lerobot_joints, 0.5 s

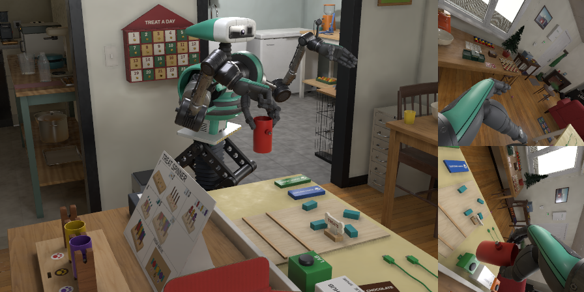R joints 67 67 5 61 72 -97 -87, 472 -633 1192, 48 -39 -79, 62 78 -1, 46, tips 15 11 124, 24 73 126, 6 72 125, -10 42 56, -22 42 51. L joints 32 56 20 128 66 -82 96, 477 312 1228, 55 -75 -37, -77 -63 12, 96, tips 15 12 123, 21 -106 124, 4 -106 125, -13 -107 122, -28 -104 102. Torso joints 241. Base. Camera 959 -1913 1592, -42 85 -32, 90 44 -1
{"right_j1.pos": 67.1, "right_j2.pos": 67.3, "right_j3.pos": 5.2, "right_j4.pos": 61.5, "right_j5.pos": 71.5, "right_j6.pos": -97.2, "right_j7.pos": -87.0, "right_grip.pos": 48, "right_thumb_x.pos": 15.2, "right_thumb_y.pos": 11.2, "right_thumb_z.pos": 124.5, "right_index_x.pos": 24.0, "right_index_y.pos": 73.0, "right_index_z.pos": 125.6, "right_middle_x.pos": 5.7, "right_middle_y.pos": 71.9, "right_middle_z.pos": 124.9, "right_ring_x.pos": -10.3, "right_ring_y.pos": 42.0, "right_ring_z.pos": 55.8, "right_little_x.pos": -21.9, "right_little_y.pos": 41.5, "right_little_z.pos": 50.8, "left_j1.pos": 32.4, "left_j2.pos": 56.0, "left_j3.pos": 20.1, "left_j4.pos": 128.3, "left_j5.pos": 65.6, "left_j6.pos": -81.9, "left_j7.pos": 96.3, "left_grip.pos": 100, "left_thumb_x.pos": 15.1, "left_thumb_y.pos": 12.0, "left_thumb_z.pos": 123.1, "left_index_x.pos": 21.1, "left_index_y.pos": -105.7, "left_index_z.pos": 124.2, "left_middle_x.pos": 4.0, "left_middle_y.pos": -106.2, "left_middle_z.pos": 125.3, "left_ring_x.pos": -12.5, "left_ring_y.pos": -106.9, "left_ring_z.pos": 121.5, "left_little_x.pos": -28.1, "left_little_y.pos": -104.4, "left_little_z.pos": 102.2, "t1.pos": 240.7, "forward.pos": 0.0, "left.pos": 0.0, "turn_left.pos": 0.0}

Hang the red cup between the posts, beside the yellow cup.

{"right_j1.pos": 67.2, "right_j2.pos": 67.2, "right_j3.pos": 5.1, "right_j4.pos": 61.4, "right_j5.pos": 71.5, "right_j6.pos": -97.2, "right_j7.pos": -87.0, "right_grip.pos": 33, "right_thumb_x.pos": 16.3, "right_thumb_y.pos": 32.4, "right_thumb_z.pos": 121.4, "right_index_x.pos": 22.7, "right_index_y.pos": 60.9, "right_index_z.pos": 123.3, "right_middle_x.pos": 5.5, "right_middle_y.pos": 61.7, "right_middle_z.pos": 121.9, "right_ring_x.pos": -10.6, "right_ring_y.pos": 42.2, "right_ring_z.pos": 55.7, "right_little_x.pos": -21.2, "right_little_y.pos": 40.7, "right_little_z.pos": 51.4, "left_j1.pos": 32.5, "left_j2.pos": 56.0, "left_j3.pos": 20.0, "left_j4.pos": 128.3, "left_j5.pos": 65.5, "left_j6.pos": -81.8, "left_j7.pos": 96.4, "left_grip.pos": 100, "left_thumb_x.pos": 15.1, "left_thumb_y.pos": 12.0, "left_thumb_z.pos": 123.1, "left_index_x.pos": 21.1, "left_index_y.pos": -105.6, "left_index_z.pos": 124.2, "left_middle_x.pos": 4.0, "left_middle_y.pos": -106.2, "left_middle_z.pos": 125.3, "left_ring_x.pos": -12.5, "left_ring_y.pos": -106.9, "left_ring_z.pos": 121.5, "left_little_x.pos": -28.1, "left_little_y.pos": -104.4, "left_little_z.pos": 102.2, "t1.pos": 240.7, "forward.pos": -60.5, "left.pos": -88.6, "turn_left.pos": -7.3}
